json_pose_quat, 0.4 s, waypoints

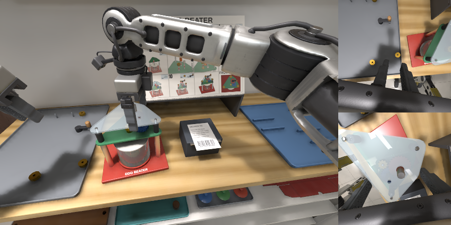R 448 77 177, 0 0 -100, 100 -7 0, 106. L 377 298 227, 34 -6 -94, -17 -98 0, 26. Base. Camera 127 -2 419, 80 -2 -60, -2 -100 0
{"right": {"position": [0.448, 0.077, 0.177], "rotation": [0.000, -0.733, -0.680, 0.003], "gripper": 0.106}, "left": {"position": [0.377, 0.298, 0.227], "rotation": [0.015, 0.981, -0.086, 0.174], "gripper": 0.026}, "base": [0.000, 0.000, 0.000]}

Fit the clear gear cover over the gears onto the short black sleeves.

{"right": {"position": [0.447, 0.077, 0.169], "rotation": [0.001, -0.732, -0.681, 0.003], "gripper": 0.096}}
